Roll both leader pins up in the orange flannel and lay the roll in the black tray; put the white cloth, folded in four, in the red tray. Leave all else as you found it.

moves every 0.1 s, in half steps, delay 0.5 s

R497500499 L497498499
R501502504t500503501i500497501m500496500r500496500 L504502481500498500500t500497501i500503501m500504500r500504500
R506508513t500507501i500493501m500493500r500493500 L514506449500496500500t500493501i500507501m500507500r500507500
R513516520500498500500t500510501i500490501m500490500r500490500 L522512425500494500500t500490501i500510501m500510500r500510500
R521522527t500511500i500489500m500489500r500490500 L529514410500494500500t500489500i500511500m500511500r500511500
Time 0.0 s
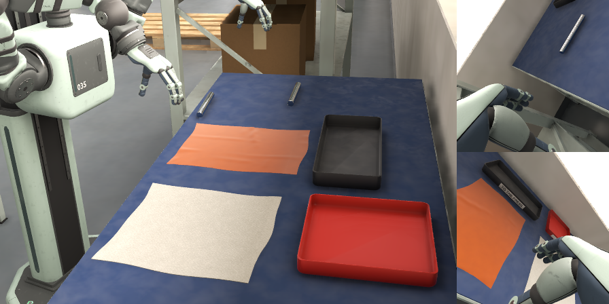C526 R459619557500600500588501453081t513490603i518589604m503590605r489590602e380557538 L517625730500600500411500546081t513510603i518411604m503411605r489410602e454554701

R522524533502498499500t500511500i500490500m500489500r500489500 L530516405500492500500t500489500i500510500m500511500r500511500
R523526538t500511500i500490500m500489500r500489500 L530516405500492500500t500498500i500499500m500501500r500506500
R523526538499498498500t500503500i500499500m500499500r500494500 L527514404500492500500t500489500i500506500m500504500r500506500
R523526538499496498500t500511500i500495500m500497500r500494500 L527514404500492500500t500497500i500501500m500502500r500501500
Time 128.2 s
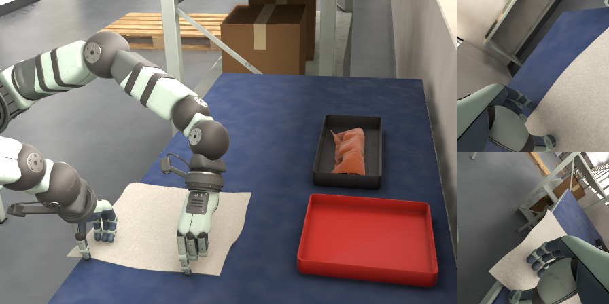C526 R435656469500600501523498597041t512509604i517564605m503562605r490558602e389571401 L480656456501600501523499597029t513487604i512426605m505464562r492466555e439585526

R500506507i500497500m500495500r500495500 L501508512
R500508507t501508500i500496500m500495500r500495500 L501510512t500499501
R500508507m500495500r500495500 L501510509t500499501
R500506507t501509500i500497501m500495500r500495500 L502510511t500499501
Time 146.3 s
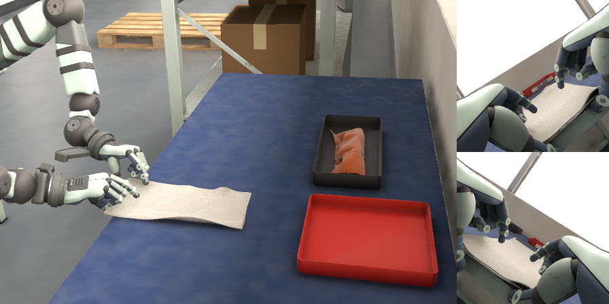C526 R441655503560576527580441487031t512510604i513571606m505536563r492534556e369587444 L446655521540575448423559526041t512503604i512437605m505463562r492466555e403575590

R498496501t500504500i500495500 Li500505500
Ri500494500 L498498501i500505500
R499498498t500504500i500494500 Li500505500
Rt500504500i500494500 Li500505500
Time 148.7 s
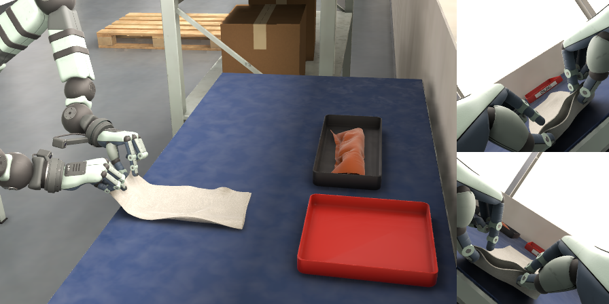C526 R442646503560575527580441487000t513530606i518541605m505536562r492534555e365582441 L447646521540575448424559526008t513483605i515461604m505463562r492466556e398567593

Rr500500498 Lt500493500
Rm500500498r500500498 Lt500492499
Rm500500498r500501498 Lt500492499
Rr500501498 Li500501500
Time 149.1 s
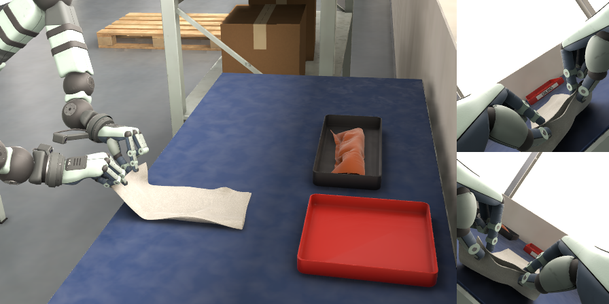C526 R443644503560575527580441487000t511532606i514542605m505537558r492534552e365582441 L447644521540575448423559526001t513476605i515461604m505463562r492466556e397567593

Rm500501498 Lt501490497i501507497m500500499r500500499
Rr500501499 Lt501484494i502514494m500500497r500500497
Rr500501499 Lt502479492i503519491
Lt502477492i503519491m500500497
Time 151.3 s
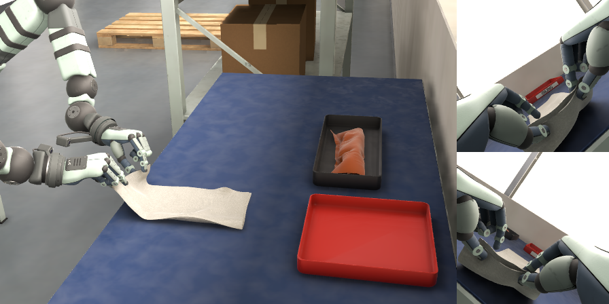C526 R443644503560575527580441487000t512532605i515542605m505538553r492536547e365582441 L449646521540575448424559526006t513474604i513447605m505463561r492466555e398568592

L498504501
L497508502
L496510501
L497510499
L498508501
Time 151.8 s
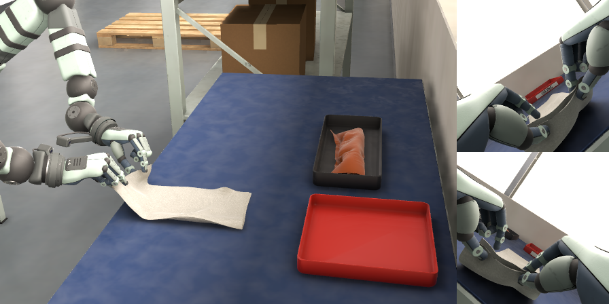C526 R443644503560575527580441487000t512532605i515542605m505538553r492536547e365582441 L449646521540575448424559526006t513474604i513447605m505463562r492466555e398568592

hold
L498498501
hold
hold
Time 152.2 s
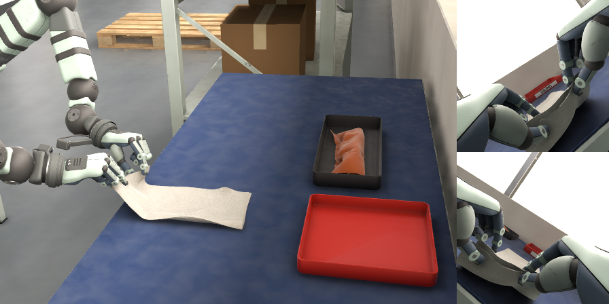C526 R443644503560575527580441487000t512532605i515542605m505538553r492536547e365582441 L449648521540575448423559526006t513474604i513447605m505463562r492466555e399569591

hold
Lt500497500i500502500
Lt500496500i500503500
hold
Lt500496500i500503500
Lt500496500i500503500
Li501503500
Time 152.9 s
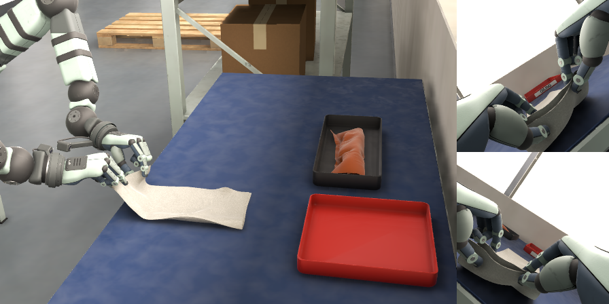C526 R443644503560575527580441487000t512532605i515542605m505538553r492536547e365582441 L449649521540575448423559526006t513474604i513447605m505463562r492466555e400570591

Lt500496500i501504500
Lt500496500
Lt500496500i500504500
Lt500494500i500505500
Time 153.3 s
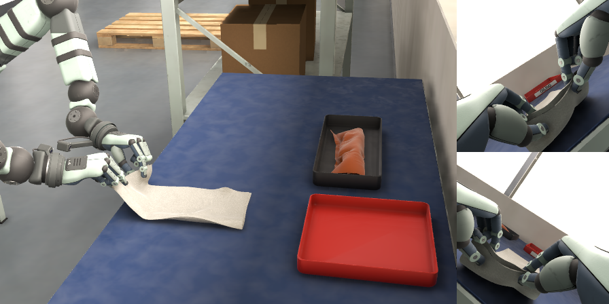C526 R443644503560575527580441487000t512532605i515542605m505538553r492536547e365582441 L449649521540575448423559526000t513469604i513450605m505463562r492466555e400570591

Lt500493499i501506499
Li501507498
Lt500494498i501505498
Lt501487496i502513496m500500499r500500499
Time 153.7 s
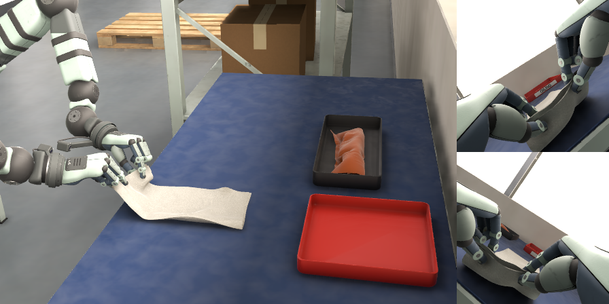C526 R443644503560575527580441487000t512532605i515542605m505538553r492536547e365582441 L449649521540575448423559526000t513467605i514453606m505463562r492466555e400570591

Lt501481493i503519493m500500497r500500497
Lt502477491i504523490
Lm500500497
Lm500500497r500500498
Lr500500498
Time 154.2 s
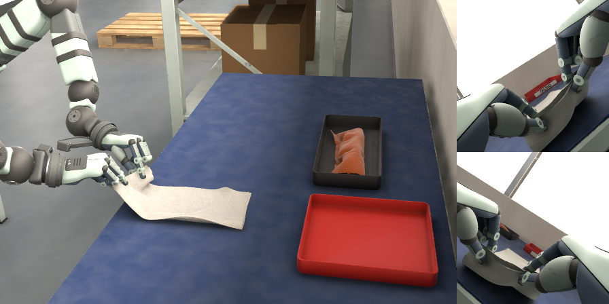C526 R443644503560575527580441487000t512532605i515542605m505538553r492536547e365582441 L449649521540575448423559526000t513466606i514453606m505463562r492466555e400570591

Lm500500497r500500498
Lr500500498
R508492497 L505488497m500500498r500500498
R525480490 L517470493m500500498r500499498
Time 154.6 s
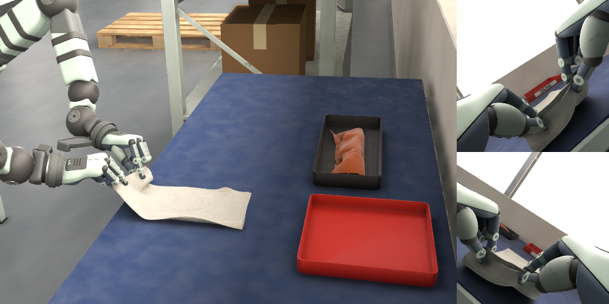C526 R443644503560575527580441487000t512532605i515542605m505538553r492536547e365582441 L449649521540575448423559526000t513466606i514454606m505463559r492466552e400570591

R539472483499502498500 L528456488m500500498
R549468479e502500503 L539452483500502500500r500499499
R556468476500504500500e505504504 L550456478m500499499r500499499
R564470473 L563460472500504500500m500499499
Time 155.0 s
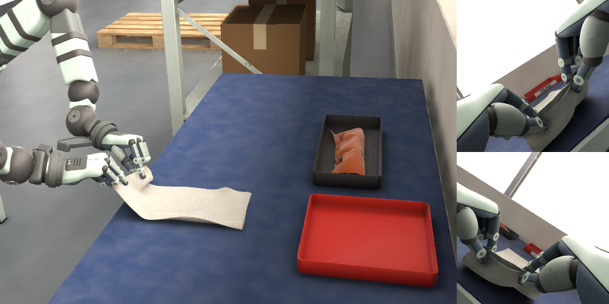C526 R443644503560576527580442487000t512532605i515542605m505538553r492536547e365582441 L449649521540575448423559526000t513465606i513453606m505463556r492466550e400570591

R569474470500502500500 L572470468r500499499
R574480467500504500500 L576480466502504499500
R577488464 L580488465502504499500
R579494466499504498500 L583494463500504500500
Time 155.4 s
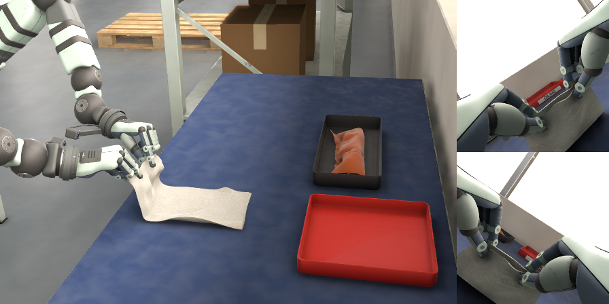C526 R454638498560575526580441486000t512532605i515542605m505538553r492536547e364581442 L458639517540575447424559527000t513465606i513453606m506463554r492465548e397566591

R580498465499506498500 L585498462499504498500
R580500465 L585498462499504498500
R572500468500504500500 L577498464
R561498473 L566498470499502498500
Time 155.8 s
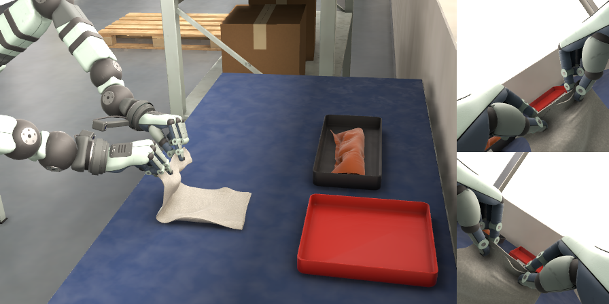C526 R471634490560576525580442484000t512532605i515542605m505538553r492536547e368583446 L476634509538576447425558530000t513465606i513453606m505462553r492464547e400571584

R540496480 L545498481499502498500
R516498492501502497500 L517496493
L500494500
hold
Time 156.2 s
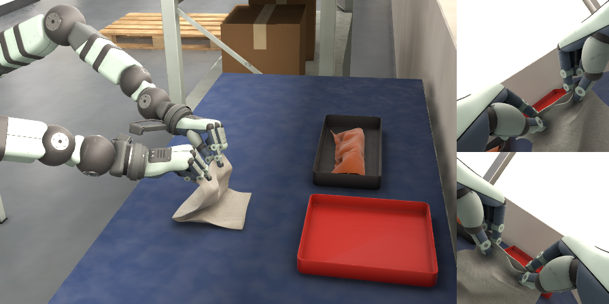C526 R487634483561576523579442482000t512532605i515542605m505538553r492536547e374588451 L493634502536576446425558532000t513465606i513453606m505462553r492464547e405581577

R496496501
hold
hold
R497498499 L497498502
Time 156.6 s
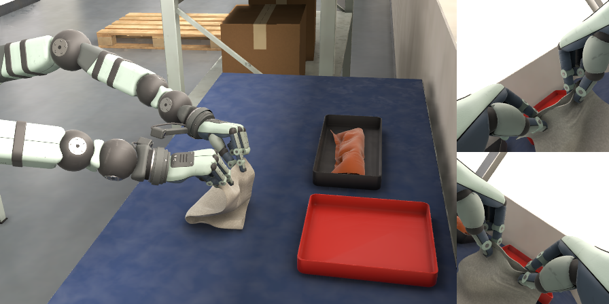C526 R495635480562575522579441481000t512532605i515542605m505538553r492536547e379593457 L501635498535576445426558533000t513465606i513453606m505462553r492464547e408594570

R497498499
hold
L497498502
hold
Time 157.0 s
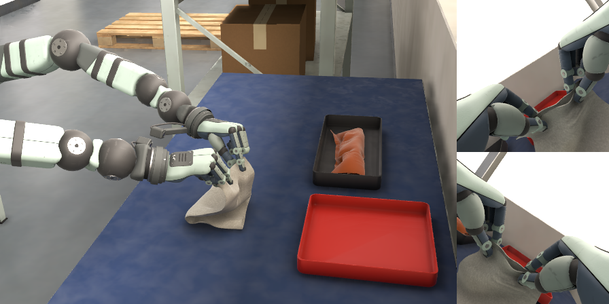C526 R495634480562575522578441480000t512532605i515542605m505538553r492536547e379593457 L501635498536576445426559532000t513465606i513453606m505462553r492464547e408594570

hold
B504499500
B511498500
B518497500
B525496500
B532495500
B538494500
B542493500
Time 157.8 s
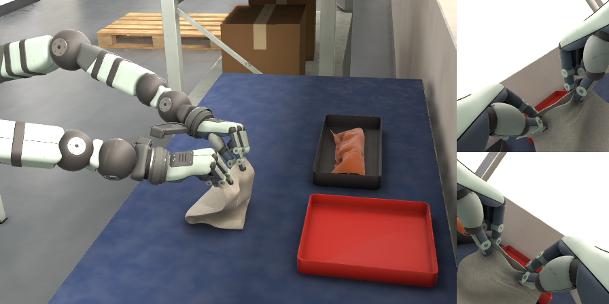C526 R495634479562575522578441481000t512532605i515542605m505538553r492536547e381593456 L501634498536575445426559532000t513465606i513453606m505462553r492464547e410594569

B545492500
B548491500
B549491500
B550492500
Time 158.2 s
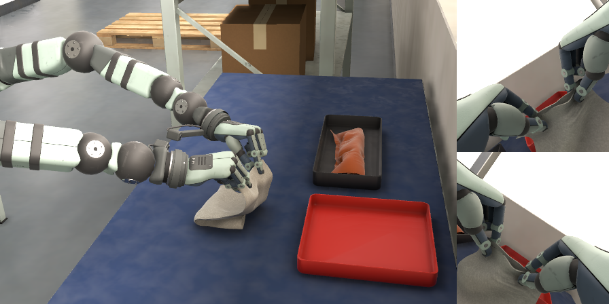C526 R507634474562575522578441481000t512532605i515542605m505538553r492536547e393594451 L513635493536576445426559532000t513465606i513453606m505462553r492464547e423594564

B549492500
B546492500
B543493501
B539494500
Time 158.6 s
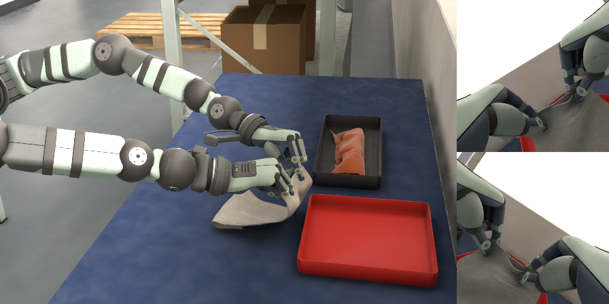C526 R526634466562575522578441480000t512532605i515542605m505538553r492536547e413593442 L532634484536575445426559532000t513465606i513453606m505462553r492464547e442594555

B533494500
B527495500
B521496500
B514498500
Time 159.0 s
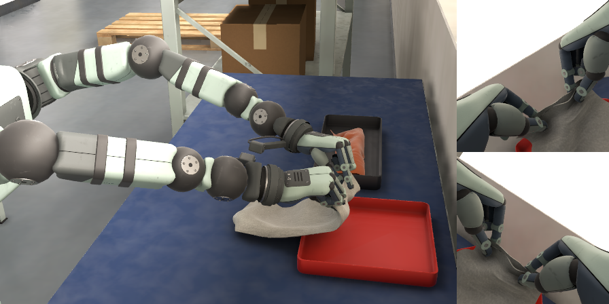C526 R546635457562575522579441480000t512532605i515542605m505538553r492536547e432593433 L552635475536576445426559532000t513465606i513453606m505462553r492464547e461594547

hold
hold
hold
hold
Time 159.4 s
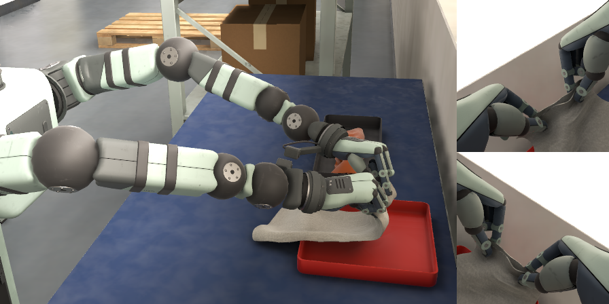C526 R558635452562575522579441481000t512532605i515542605m505538553r492536547e441593429 L564635470536576445426559532000t513465606i513453606m505462553r492464547e471593543

hold
hold
hold
hold
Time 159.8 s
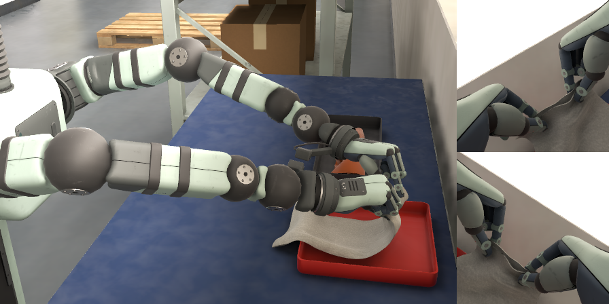C526 R561634451562575522578441481000t512532605i515542605m505538553r492536547e445593427 L567635469536576445426559532000t513465606i513453606m505462553r492464547e474593541

hold
hold
R507486500497496492500 L504486502497496492500
R519472499494490485500 L511472502496492483500
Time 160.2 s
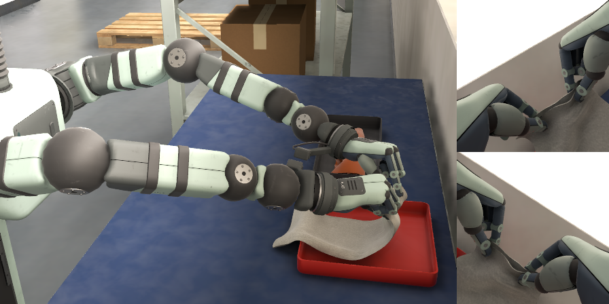C526 R561635451562575522578441481000t512532605i515542605m505538553r492536547e445593428 L567635469536576445426559532000t513465606i513453606m505462553r492464547e474594541

R524462500494490480500 L514460500494490480500
R523454501494492477500 L517454500493490478500
R519450499495494479500 L517450500494494480500
R516452502495498482500 L516450502495498482500
